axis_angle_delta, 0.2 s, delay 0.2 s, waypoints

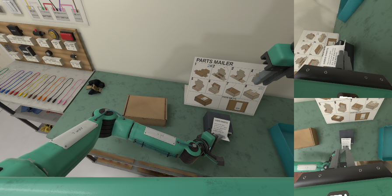R 422 -360 405, 26 -3 -96, -11 -99 0, 16. L 374 -352 79, 42 -86 -29, -40 11 -91, 0. Base. Head 0 50. Camera 131 -3 669, 64 0 -77, 0 -100 0

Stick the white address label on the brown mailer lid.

right position: 0.0 0.0 0.0; rotation: -0.10 -0.03 0.99 0.6
left position: 0.0 0.0 0.7; rotation: -0.16 0.98 0.10 0.5; gripper: 0.0
base: 0.0 0.0 0.0
